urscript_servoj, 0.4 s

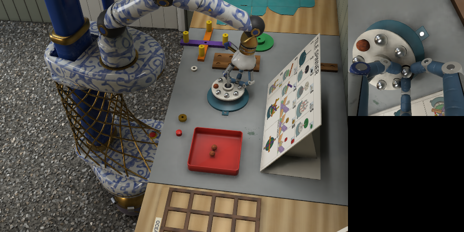R joints 8 46 30 83 -28 68 -10, 550 68 51, -15 -13 -98, 76 61 -20, 18, tips 0 -17 132, 15 8 132, -15 8 133. Torso joints 496. Base. Camera 983 -1106 1228, -36 58 -73, 89 46 -7
servoj([0.1445, 0.8082, 0.5181, 1.4560, -0.4888, 1.1913, -0.1723])
rq_move(222)
set_thumb([0.000, -0.017, 0.132])
set_index([0.015, 0.008, 0.132])
set_middle([-0.015, 0.008, 0.133])
set_torso([0.496])
set_base([0.000, 0.000, 0.0000])

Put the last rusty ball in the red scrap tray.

servoj([0.1552, 0.7437, 0.5410, 1.4356, -0.4594, 1.2368, -0.2013])
rq_move(209)
set_thumb([0.000, -0.021, 0.132])
set_index([0.018, 0.010, 0.132])
set_middle([-0.017, 0.010, 0.132])
set_base([0.000, 0.000, 0.0001])
